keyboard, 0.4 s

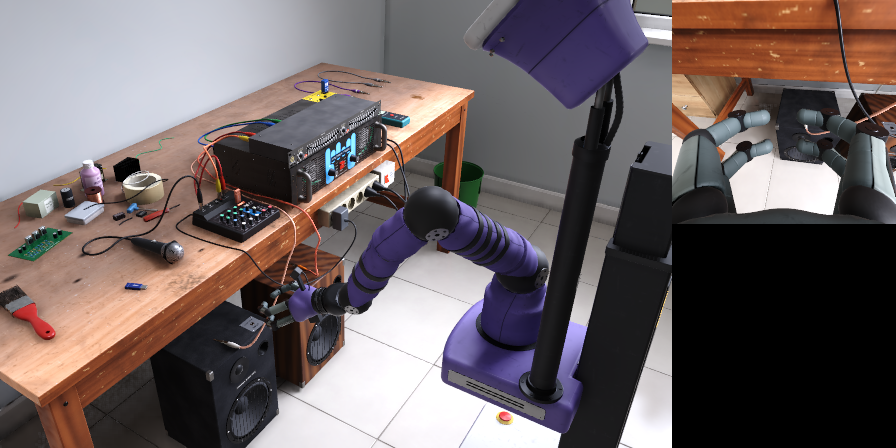R -172 950 1213, -82 41 40, 43 0 90, 26, tips 18 -21 131, 18 21 131, -18 21 130, -18 -21 130. Camera 1613, -1 51 86, 100 1 0

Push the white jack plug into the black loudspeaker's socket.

> f35
